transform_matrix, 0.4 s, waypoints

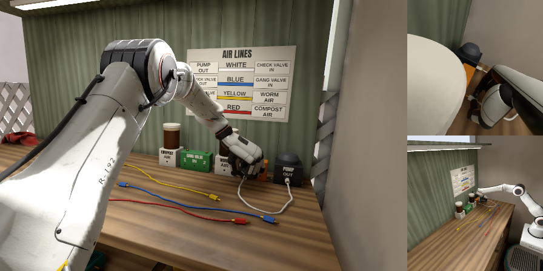R 785 -114 19, 21 0 -98, -1 -100 0, 0, tips 25 49 156, 26 76 158, 10 64 88, -15 62 79, -32 60 71. Base. Camera 1 -210 329, 93 32 -19, 34 -94 4
matrix: 0.977 -0.007 0.212 0.785 -0.007 -1.000 -0.003 -0.114 0.212 0.001 -0.977 0.019; gripper: 0.000; thumb: 0.025 0.049 0.156; index: 0.026 0.076 0.158; middle: 0.010 0.064 0.088; ring: -0.015 0.062 0.079; little: -0.032 0.060 0.071
base: 0.000 0.000 0.000

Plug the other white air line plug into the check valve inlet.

matrix: 0.977 -0.006 0.212 0.794 -0.005 -1.000 -0.003 -0.114 0.212 0.002 -0.977 0.020; thumb: 0.027 0.062 0.150; index: 0.028 0.064 0.151; little: -0.031 0.060 0.071
